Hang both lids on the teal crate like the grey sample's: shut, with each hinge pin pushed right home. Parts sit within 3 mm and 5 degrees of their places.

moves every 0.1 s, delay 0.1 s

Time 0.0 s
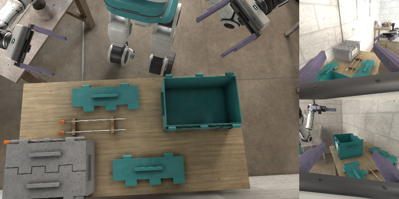C576 R420707340596507471470516406128e372730427 L549675342416507447447493584128e595740403

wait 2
L498500499500501500500
L496499498500502500500
L494498498500503501500e500499492
L491497497500505501500e499500488
L487497496500506501500e500499486
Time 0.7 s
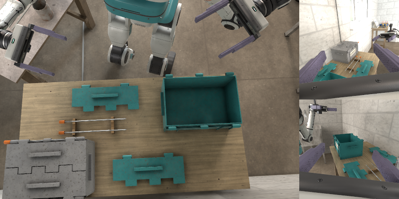C576 R420707340596507471470516406128e372730427 L546674341413506451451493587128e595740399

L485496495499507501500e501498485
L482496495499508500500e501497483
L480496495500509500500e501496480
L477496495501509500500e501495478
L475496495500510499500e501493477
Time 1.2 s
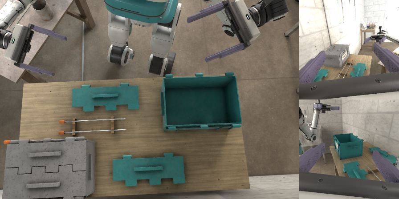C576 R420707340596507471470516406128e372730427 L535672338406506466466493594128e596738389

L473496496500511499500e501492476
L471497497501511498500e501491475
L470499498501510497500e501489475
L469501499501510496500e501487476
L468503499502510495500e501485476
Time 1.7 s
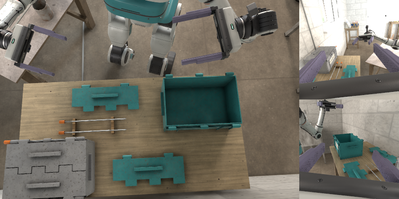C576 R420707340596507471470516406128e371730427 L519671336402511487486492599128e596732375

L469505499502510494500e501484476
L469508500502509493500e501483477
L470511501502508492500
L472513500502507492500
L474516500503506491500e503480483
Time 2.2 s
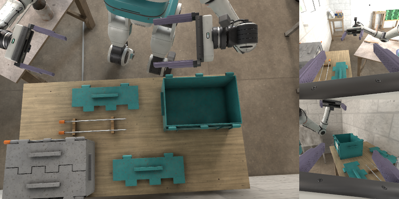C576 R420707340596507471470516406128e372730427 L502676336403525505502489599128e597722363

L477519499503505490500e504479485
L480521498503504490500e504480487
L483523497502503490500e505481490
L487524496502501490500e505481492
L490525496503500491500e505481494
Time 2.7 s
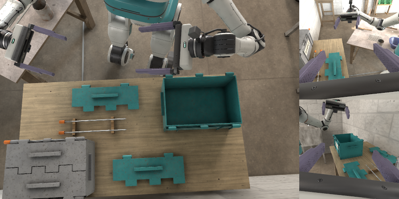C576 R420707340596507471470516406128e372730427 L491689335411543513506483598128e599710355

L493525495503500491500e505482495
L496524494502500491500e504482495
L498524494502499491500e505483497
L500523494502498492500e505486499
L502521493501498493500e504487499
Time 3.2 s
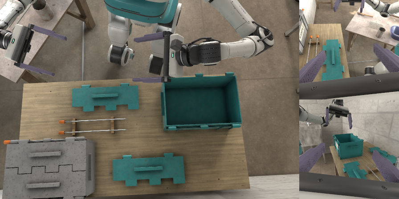C576 R420707340596507471470516406128e371730427 L489702332419557515502477597128e601701353

L503519493501498493500e504488499
L504516494502498494500e504489500
L504514495501498495500e502492500
L504511496501499496500e503496501
L503508497501499497500e503495501
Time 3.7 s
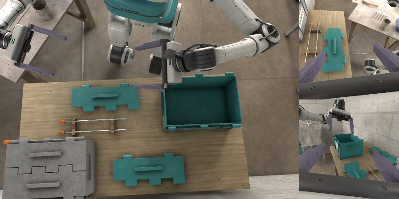C576 R420707340596507471470516406128e372730427 L491711329425564514497475597128e603696353

L502506498
L501503499
hold
hold
hold
L498502500500500499500
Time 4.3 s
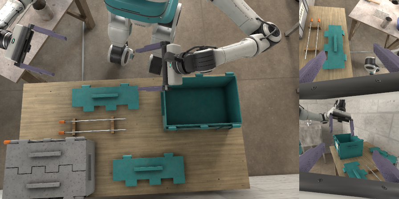C576 R420707340596507471470516406128e372730427 L492712329426565514496475597128e603696353

L492507500
L483516500500499497500
L472524502499500495500e480505481
L463531505498501494500e472505476
L457535508497501493500e463506473
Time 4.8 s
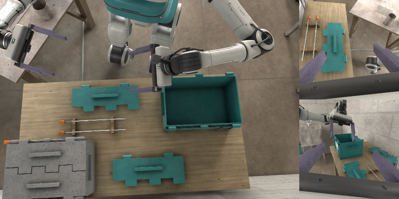C576 R420707340596507471470516406128e371730427 L480723330431571513494476597128e594698345

L453537513494502493500e459504473
L453536517492503493500e455500474
L456533520490504494500e455499478
L461529520490505495500e458498482
L468523519490505497500e463495486
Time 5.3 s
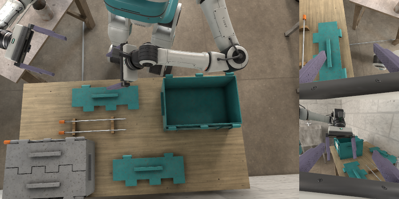C576 R420707340596507471470516406128e372730427 L456742339441580506499491600128e570699332

L477517515492504498500e471496491
L486510511495503499500e483497495
L494505505e493498498
hold
hold
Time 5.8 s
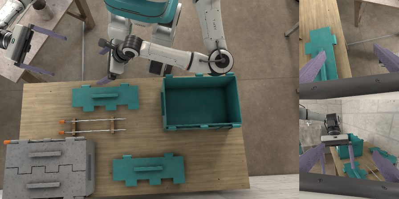C576 R420707340596507471470516406128e372730427 L449747344443582502503500600128e561697329

hold
B505500502
B518500509
L500500499500500500500 B534500516
B544501521
B546501521
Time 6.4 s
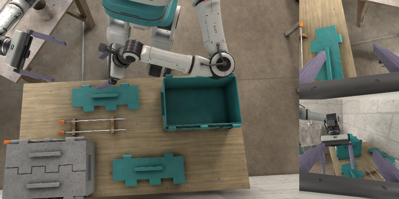C576 R421707328596507474473515405128e369730410 L449747333443582500500500600128e562697320

B538501518
B524500511
hold
hold
hold
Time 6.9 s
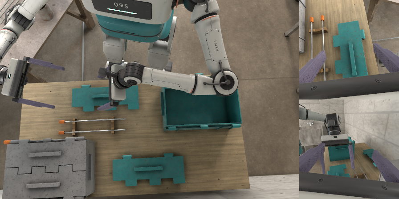C576 R422707311598507479478516404128e367730394 L450747317443582498496499600128e563697312

hold
hold
hold
L499509500500500500460
L497518499500500500460
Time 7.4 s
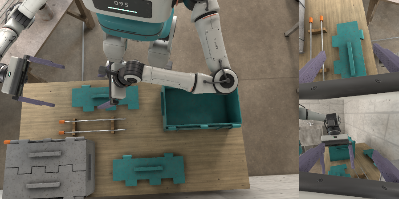C576 R422707311597507479478516404128e367730395 L450747318443582498496500600128e563698312

L495522499500500500460
L495523500
L494522500499499500460
L493519499499499500460
L494517500500500500464
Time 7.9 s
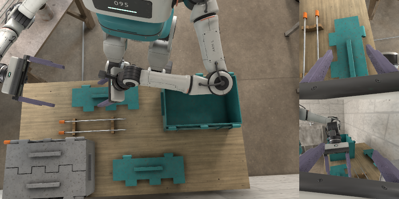C576 R422707311597507479478516404128e367730395 L447759317443582497495500600072e560705313

L494515500
L496509500
hold
hold
L501500500500500500460
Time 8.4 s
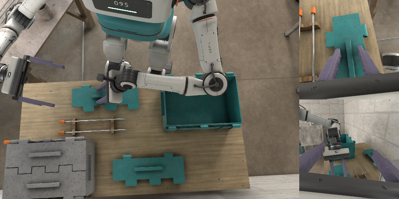C576 R422707311597507479478516404128e367730395 L445764317443582497495500600046e559707314

L501500500500500500460
L500500500500500500475
hold
hold
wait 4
L500489500
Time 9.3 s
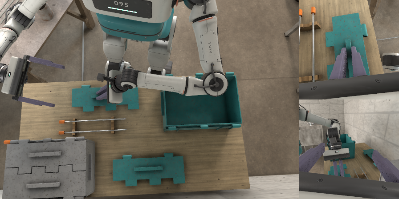C576 R422707311597507479478516404128e367730395 L445764317443582497495500600013e559707314

L501477499500499500500
L504464497500496500500
L508455494500493500500e505476494
L512449491500490500500e507471494
L515449488500487500500e507472496
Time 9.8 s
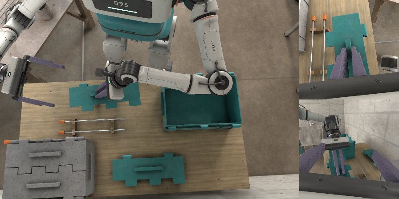C576 R422707311597507479478516404128e367730395 L449744315443582491485500599013e561697311

L522454482500481500500e512473498
L528461475500475500500
L532473470500471500500
L535484467500469500500
L536492466500468500500
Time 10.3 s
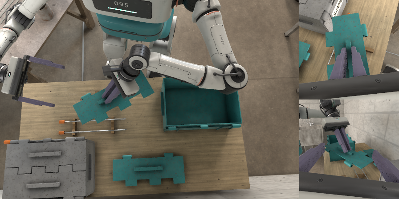C576 R422707311597507479478516404128e366730395 L464726301454582466441500581013e568686312

L536495467500468500500
L537497468500469500500
L538497469500469499500
L539497473500469499500
L539498478500468500500
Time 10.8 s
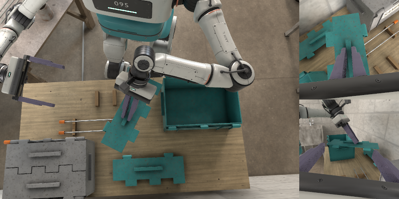C576 R422707311597507479478516404128e367730395 L485724283481582446406500533013e571684313

L541499483500468500500e500493500
Re500498501 L541499487500469499500e502482501
L542499491500469500500e503474502
L543500496500468500500e506469504
L544501501500468500500e505469505
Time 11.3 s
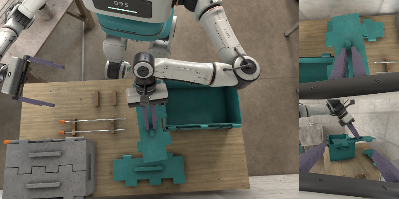C576 R422707311597507479478516404128e366730395 L508724277515582445404500473013e573673314

L544501505500469500500e505473506
L545501509500469500500e507474508
L545502512501469500500e507473510
L545502514501468500500e508475511
L544502515500468500500e508478511
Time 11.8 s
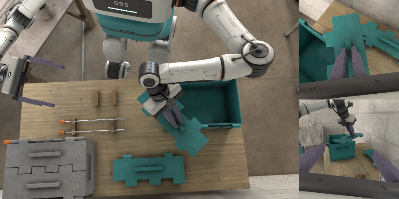C576 R422707311597507479478516404128e366730395 L533725282544582463436500423013e577659318

L544503515500469500500e509480512
L543503515500469500500e511484513
L541503516500470500500e513491512
L538502515500472500500e515498511
L529501511500478500500e513503508
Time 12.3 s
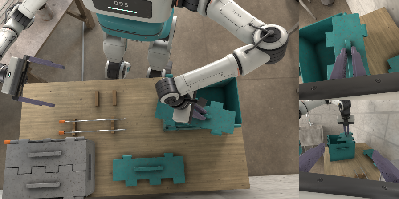C576 R422707311597507479478516404128e367730395 L556726290557582494489500401013e584652325

L519501508500485499500
L509500504500493499500
hold
L500499500500500500500
hold
L500501500
L500505500
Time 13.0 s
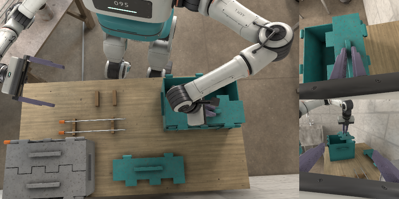C576 R422707311597507479478516404128e366730395 L562727292558582502504500400013e587654327

L501510501
L501511501
L500510500
L499510500
L500510500
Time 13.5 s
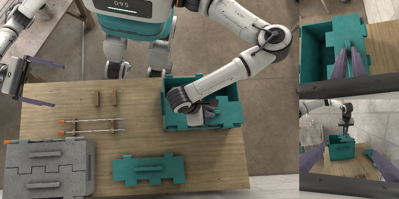C576 R422707311597507479478516404128e366730395 L562732292558582502503500400013e587656325

L500506500500500501500
hold
hold
L500501500500500500527
hold
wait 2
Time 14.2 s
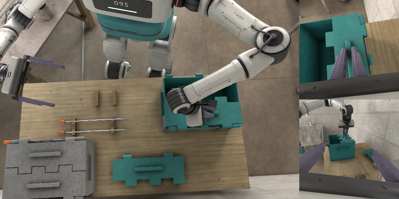C576 R422707311597507479478516404128e366730395 L562734293558582502504500400013e586657325

hold
hold
R499503499500500501460 L500495500
R498507497499499503460 L500485500
R496514495498498506460 L497479495500505500500
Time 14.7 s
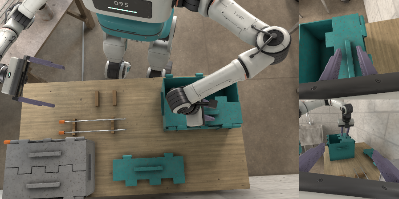C576 R421708311597509479478515404125e366729394 L562731292558582502504500400040e587656326

R494520493498497509460 L493479487500513500500
R492526490498496512460 L487484478500521500500
R490531487497496514460 L483491471499528499500
R489533486496496515464 L480495467499533499500e496494500
R488534486496495516500 L478496466499535499500e500495502
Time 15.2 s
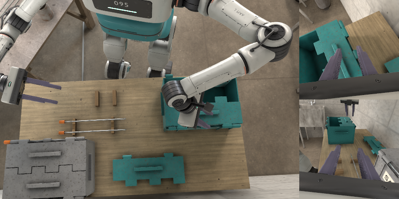C576 R417723305594529485483505402028e366725386 L554724280554581477461500408040e585652326

R488535486497495516500 L478496467498535499500e504498504
R488535486497495516500 L477497467498535499500
R488535486496495516500 L476498469499535499500
R488534486496496516500 L476500470499535500500
R488534486496496516500 L476503472499535500500
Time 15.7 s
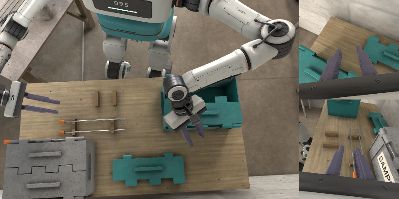C576 R410742297583555492493495400028e367721375 L541722262529580447412499452040e589653329

R488533486496496516500 L475505474498535500500e515509509
R488530487497496515500 L474507476498535501500
R489525489497496512500 L474509478498535501500
R492520491498497509500 L474513480498535501500
R494515493498499507500 L474517483499535501500
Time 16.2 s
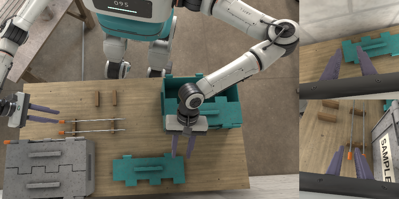C576 R404758291568573494503489401028e370718369 L527727249489578438401499516040e596660332

R496508495499499505500 L475518486499534501500e501510498
L476518488499532501500
R500500500 L477519489498530501500
L478520491498529502500e495529488
R500500500 L480521492498529502500e492537486
